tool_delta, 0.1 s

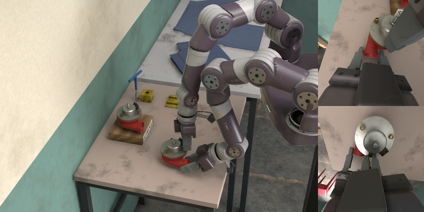R 69 1188 1380, 0 100 -1, -9 0 100, 9. L 69 1242 1337, -74 61 28, 35 1 93, 46. Base. Camera 1269, -2 59 81, 100 3 0

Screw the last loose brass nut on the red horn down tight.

R501494500500500562491 L500500500500500500492 B500500500
